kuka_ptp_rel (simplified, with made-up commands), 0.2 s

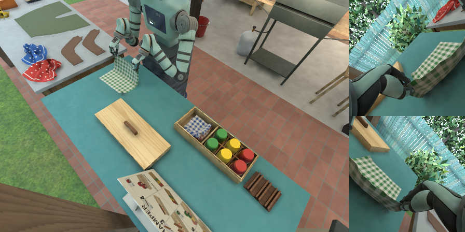R joints 20 5 -25 140 41 -140 77, 397 -113 898, 11 1 -99, 99 1 11, 0, tips 12 36 105, 18 41 105, 3 39 105. L joints 32 25 -38 141 62 -150 114, 391 106 895, 11 0 -99, -99 -1 -11, 0, tips 13 -36 104, 19 -45 105, 3 -40 104. Torso joints 220. Base. Camera 883 836 1646, -44 -33 -83, -68 73 7

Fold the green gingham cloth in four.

R: PTP_REL {A1 3.02, A2 -2.96, A3 4.36, A4 -3.79, A5 3.38, A6 -2.59, A7 -1.83}
L: PTP_REL {A1 1.15, A2 -1.51, A3 2.97, A4 -3.12, A5 3.67, A6 -1.32, A7 -0.61}
